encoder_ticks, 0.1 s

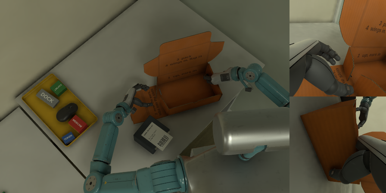R joints 43 32 -41 94 73 -50 -82, 566 -97 792, 58 18 -79, -16 98 11, 6, tips 14 36 124, 21 57 125, 4 57 125. L joints 16 52 -19 104 91 -33 23, 507 216 826, 4 -84 -54, -100 -4 0, 65, tips 15 -7 125, 21 -87 125, 4 -87 125. Torso joints 237. Base. Camera -79 329 2180, 40 -7 -92, -18 -98 -1
2533,2413,1587,3120,2877,1474,1115,6,14,36,124,21,57,125,4,57,125,2227,2634,1831,3232,3079,1674,2305,65,15,-7,125,21,-87,125,4,-87,125,237,0,0,2048

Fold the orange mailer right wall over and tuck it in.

2520,2415,1586,3130,2859,1493,1111,0,16,42,122,21,54,124,4,55,124,2221,2619,1825,3215,3079,1681,2281,66,15,-7,124,21,-87,125,4,-86,125,237,0,0,2048
